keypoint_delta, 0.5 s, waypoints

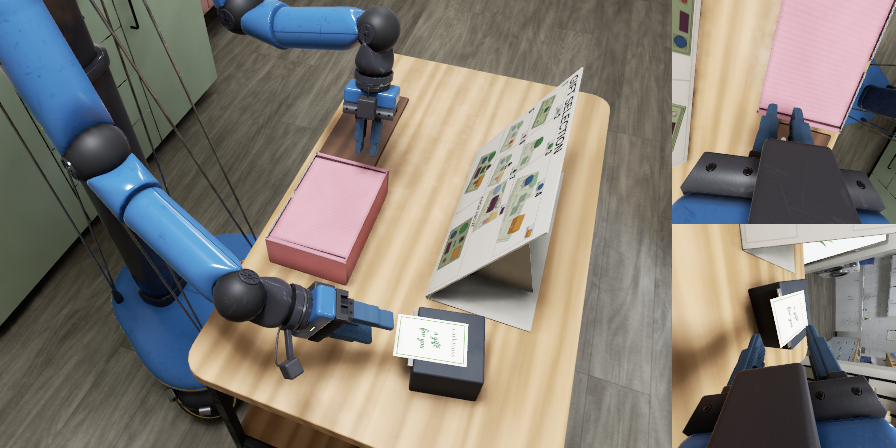R 43 772 423, 87 49 3, 49 -86 -9, 54. L 44 730 792, -7 97 -25, -96 0 28, 18. Base. Camera 880, -2 77 63, 100 2 0

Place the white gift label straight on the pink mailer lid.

R502502501500500500501500500 L500500500 B500500500
